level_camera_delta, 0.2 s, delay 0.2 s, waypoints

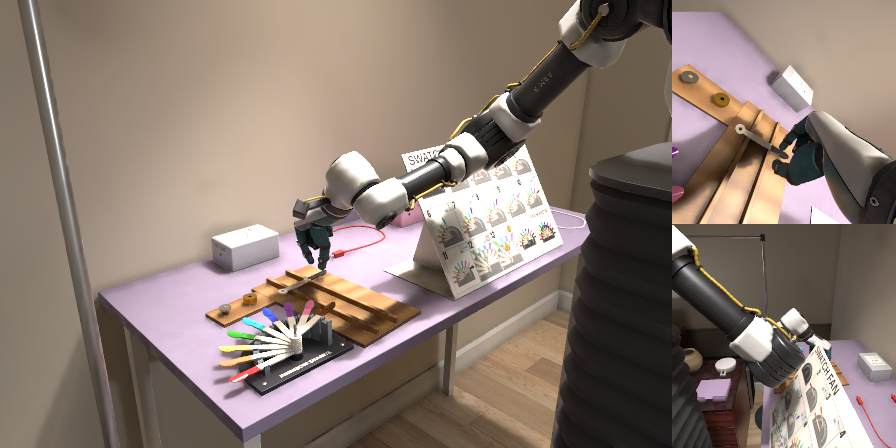R -45 437 990, 7 99 11, -68 -4 73, 8, tips 15 31 124, 15 63 125, 6 44 74, -10 40 66, -21 39 59. Base. Camera 508, 0 34 94, 100 1 0

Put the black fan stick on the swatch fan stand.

R492515526504493497499t500500500i500499500m500500500r500500500l500500500 B500500499
